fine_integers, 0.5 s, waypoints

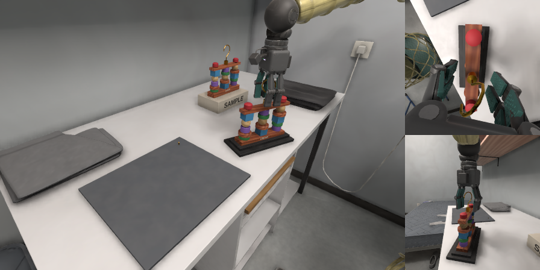R 599 -266 950, 0 1 -100, 65 -76 -1, 66. Camera 457 412 1204, 41 -75 -52, -87 -49 1
59915,-26591,94959,-29407,-10832,28,6642

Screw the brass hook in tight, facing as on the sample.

59848,-26590,94978,-20073,-24081,96,6645
